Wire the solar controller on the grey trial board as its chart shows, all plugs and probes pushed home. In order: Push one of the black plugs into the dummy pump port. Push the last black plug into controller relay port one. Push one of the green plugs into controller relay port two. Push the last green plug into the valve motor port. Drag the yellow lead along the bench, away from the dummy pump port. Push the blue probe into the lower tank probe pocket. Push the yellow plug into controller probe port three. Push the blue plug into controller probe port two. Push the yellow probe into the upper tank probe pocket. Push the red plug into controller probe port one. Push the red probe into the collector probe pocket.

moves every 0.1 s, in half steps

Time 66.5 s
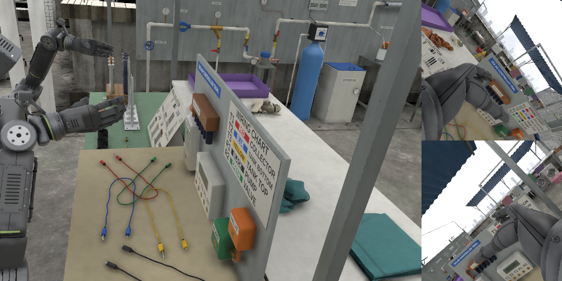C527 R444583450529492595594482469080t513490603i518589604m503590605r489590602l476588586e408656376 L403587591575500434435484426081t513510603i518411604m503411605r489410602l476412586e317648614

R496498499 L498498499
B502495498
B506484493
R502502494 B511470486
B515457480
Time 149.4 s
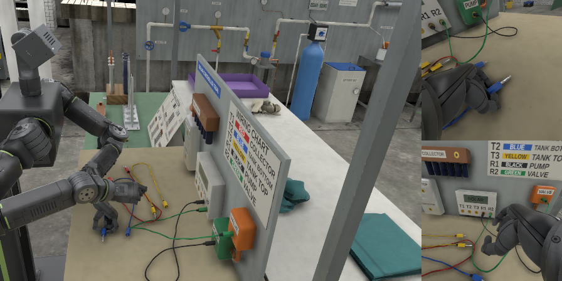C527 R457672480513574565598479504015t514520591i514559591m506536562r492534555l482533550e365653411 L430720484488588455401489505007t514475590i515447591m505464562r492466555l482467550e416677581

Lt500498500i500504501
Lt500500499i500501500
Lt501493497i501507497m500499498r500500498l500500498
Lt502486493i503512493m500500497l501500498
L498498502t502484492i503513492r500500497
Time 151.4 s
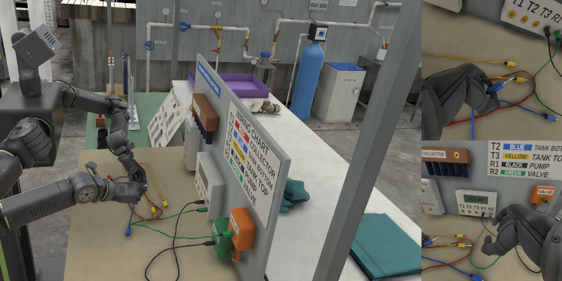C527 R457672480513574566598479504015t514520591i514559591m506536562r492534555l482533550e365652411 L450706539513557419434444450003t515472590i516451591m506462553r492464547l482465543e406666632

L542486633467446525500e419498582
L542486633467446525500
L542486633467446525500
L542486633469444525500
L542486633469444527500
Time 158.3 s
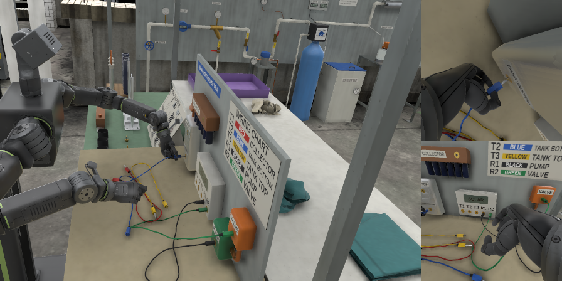C527 R456672480513575565598479504015t514520591i514559591m506536562r492534555l482533550e364653411 L483704594550535421497409458003t515473590i515451591m505462553r491464547l482464543e391661648

L513498504
L513498504t503486494i503513492
L513498504t504484492i503515491
L511498504t504482491i504517489
L510496504t504480489i504518487
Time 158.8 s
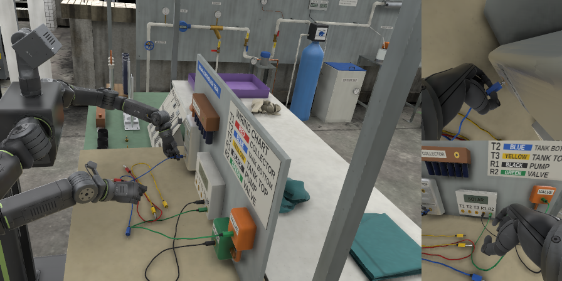C527 R456672480513575565598479504015t514520591i514559591m506536562r492534555l482533550e365653411 L485704595550535421497409458003t515472590i515451591m505462553r491464547l482464543e393662647

L511496504t504478487i505520484
L513496504i505521483
L515496505
L517494505
L519494505t504478486i505521484
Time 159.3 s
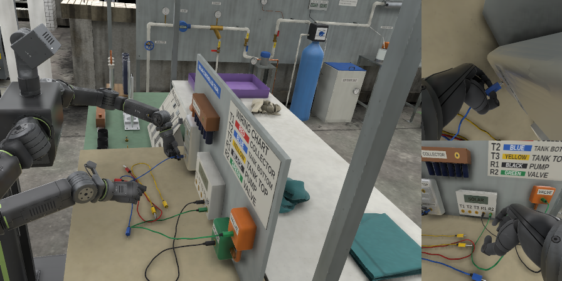C527 R456672480513574565598479504015t514520591i514559591m506536562r492534555l482533550e365653411 L486704595550535421498409458002t514471590i515450592m505462553r491464547l482464543e394662646

L520494503
L517494505
L513494504
L514494502
L514494502
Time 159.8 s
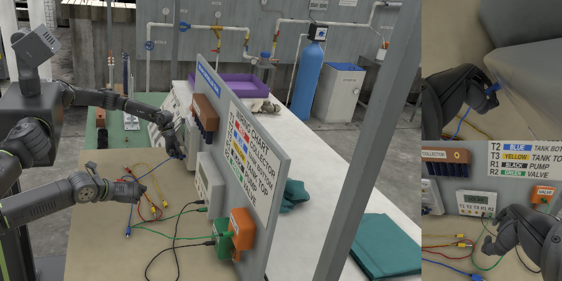C527 R456672480513574565598479504015t514520591i514559591m506536562r492534555l482533550e365653411 L488704596550536421498409458002t513470589i515450592m506462553r491464547l482464543e395662645

hold
L513494504
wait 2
L504494501t504484491i504518489
L496494499t501494497i501507497
L494496499t500501500i500501500
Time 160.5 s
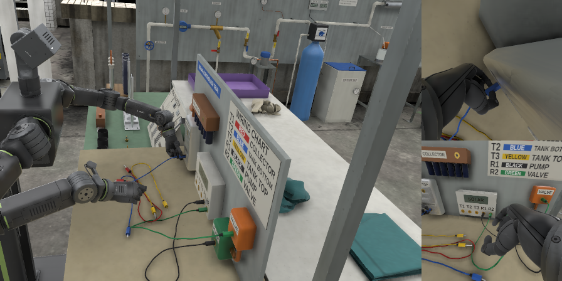C527 R456672480513574565598479504015t514520591i514559591m506536562r492534555l482533550e365653411 L488704596551535421498409458002t513470589i515449592m505462553r491464547l482464543e395661645

L492494501t500502500i500499500
L482490509t500502500i500499500
L464484520t500502500i500499499
L422480527t500505500i500495498m500500502r500501501l500501501
L388476526500502498500t500507501i499493498m500501505l500500502
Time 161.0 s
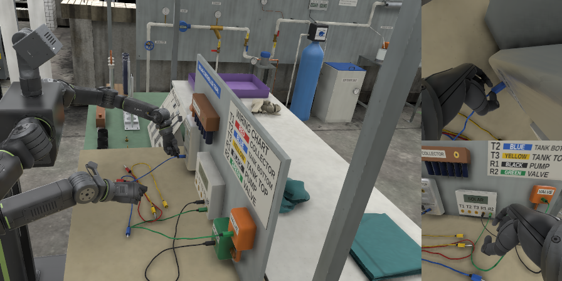C527 R457672480513574565598480504015t514520591i514559591m506536562r492534555l482533550e364653411 L484702598551535421497409458007t513474590i515446592m505462553r491464547l482465543e390660649

L380478502509514493500t501506501i500495500m500500505r500502505l500501503
L396480476520526487500i500498500m500500505r500501504l501502505
L433484452534538481500m500500505
L467486442540546478500r500500502l500500502
L491488436542550477500r500500502l500500501
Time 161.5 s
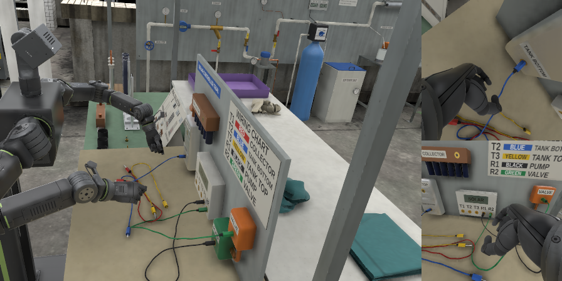C527 R456672480513575565598479504015t514520591i514559591m506536562r492534555l482533550e365653411 L465698594540543419481418446015t514480591i514441591m505463561r491466552l482467548e379657656

L501488433542550477500m500500501l500500501
L503488434543550475500r500500502
L503486434543550475500
L503486432543550475500r500500502l501500501e556488471
L503486432543548475500
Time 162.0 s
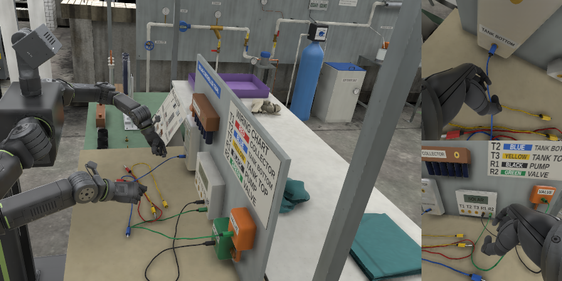C527 R456672480513575565598479504015t514520591i514559591m506536562r492534555l482533550e365653411 L466697580521562425447443437015t514480591i514441591m505463562r491466555l482467549e389656651

L503486432543548475500
L503488432543548475500
L501488431543548475500
L501488433542548477500
L500490441538542480500
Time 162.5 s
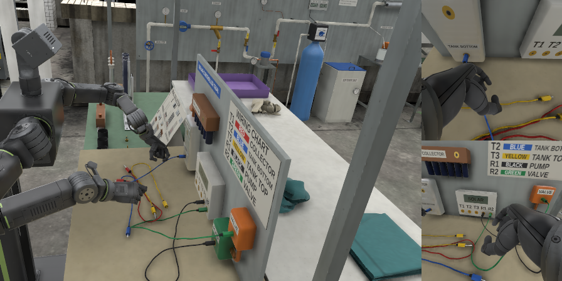C527 R457672480513575565598479504015t514520591i514559591m506536562r492534555l482533550e364652411 L466695567511581442420472447015t514480591i514441591m505463562r491466555l482467550e401654643

L500490451531534483500
L500494465523526486500
L500494476516518491500
hold
hold
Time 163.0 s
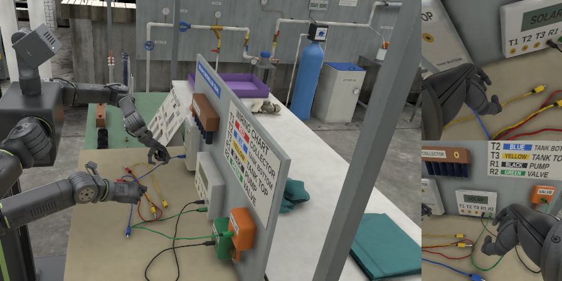C527 R457672480513574565598479504015t514520591i514559591m506536562r492534555l482533550e364652411 L467694560509588454409488460015t514480591i514441591m505463562r491466555l482467550e407652638

L498498500500502498500
hold
hold
hold
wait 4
B500496500
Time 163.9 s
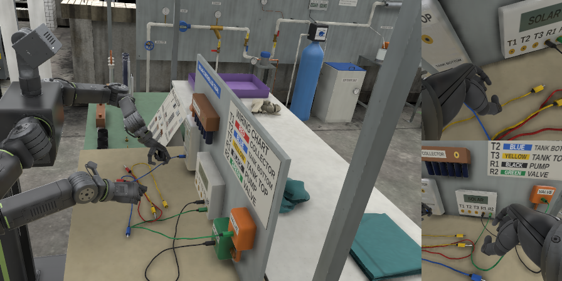C527 R457672480513574565598479504015t514520591i514559591m506536562r492534555l482533550e364652411 L467694559509588454409489461015t514480591i514441591m505463562r491466555l482467550e407652638

B500484500
L498500500 B500470500
B500459500
B501455500
B501458500
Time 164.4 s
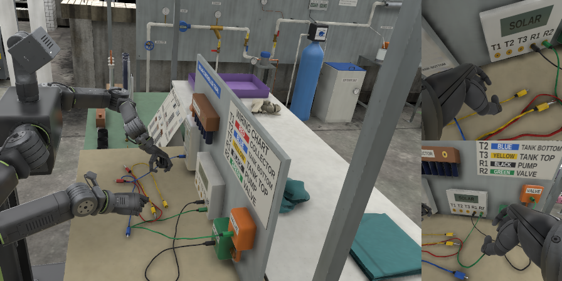C527 R461672464513574566598480504015t514520591i514559591m506536562r492534555l482533550e369652395 L471694543509589454409489461015t514480591i514441591m505463562r491466555l482467550e411652622

B500469500
B500485500
hold
hold
hold
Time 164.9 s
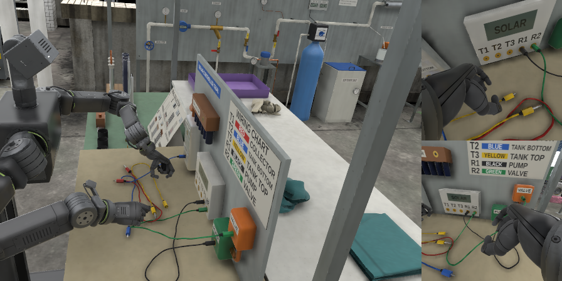C527 R463672457513575565598479504015t514520591i514559591m506536562r492534555l482533550e371652387 L473694537509588454409489460015t514480591i514441591m505463562r491466555l482467550e412652615

hold
hold
hold
hold
hold
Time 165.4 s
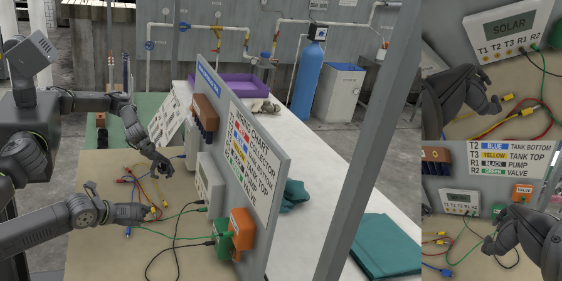C527 R463672456513574566598479504015t514520591i514559591m506536562r492534555l482533550e371652387 L473694536509589454409489461015t514480591i514441591m505463562r491466555l482467550e413652615

hold
hold
L501516494
L504534489
L510556479
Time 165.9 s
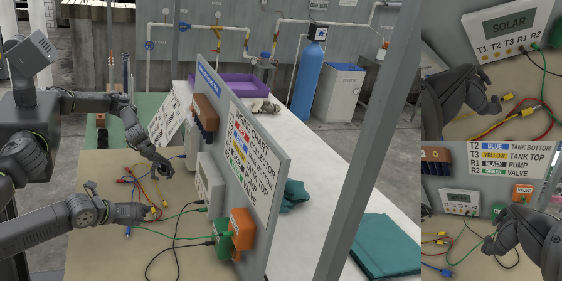C527 R463672456513574565598479504015t514520591i514559591m506536562r492534555l482533550e371652387 L473696535509589454409489460015t514480591i514441591m505463562r491466555l482467550e413653614

L513572474
L515582472500498500500
L515584472
L510574477
L506562487
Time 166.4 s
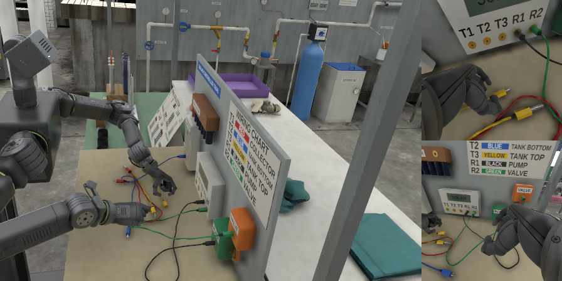C527 R463672456513575565598479504015t514520591i514559591m506536562r492534555l482533550e371652387 L477712529509589454409488460015t514480591i514441591m505463562r491466555l482467550e416662607

L501546494
L498536498
L498522500
L498514500
hold
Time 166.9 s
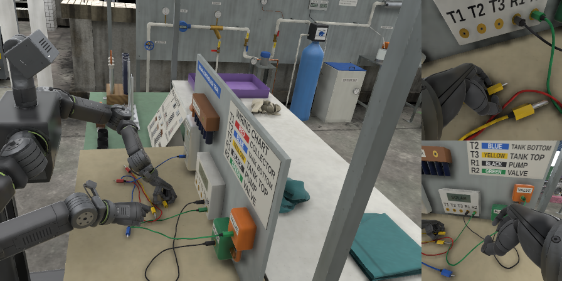C527 R463672456513574565598479504015t514520591i514559591m506536562r492534555l482533550e371652387 L477720528509589454409488460015t514480591i514441591m505463562r491466555l482467550e415666605

hold
Li499500501
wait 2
Lt501495500i500504501
hold
Li501504501
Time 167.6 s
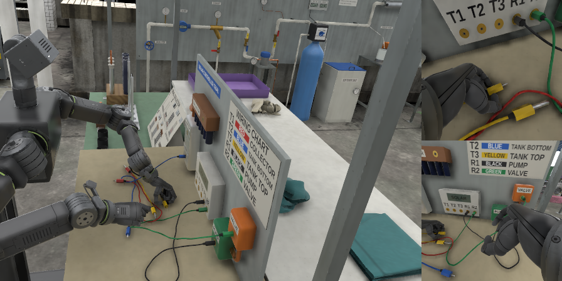C527 R463672456513574565598479504015t514520591i514559591m506536562r492534555l482533550e371652387 L477720529509589455409489460010t514476591i514445591m505463562r491466555l482467550e415666605

Li500504501
Lt500499500i500504501
Lt500499500i500505500
Lt500498500i501505500
Lt500501500i500501500
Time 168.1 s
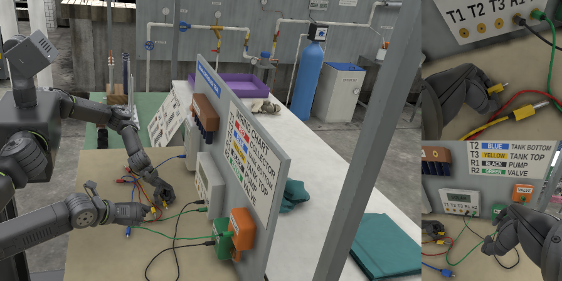C527 R463672456513574565598479504015t514520591i514559591m506536562r492534555l482533550e371652387 L477720529509589454409489460005t515475591i515450591m506463562r491466555l482467550e415666605

Lt501494497i501505497m500500499r500500499l500500499
Lt501487493i502510494m500500497r500500497l500500498
Lt502483490i503514491
Lt501489495i502509496m500500497l501500498
L498492502t501493497i501506498m500500497r500500498l501500498
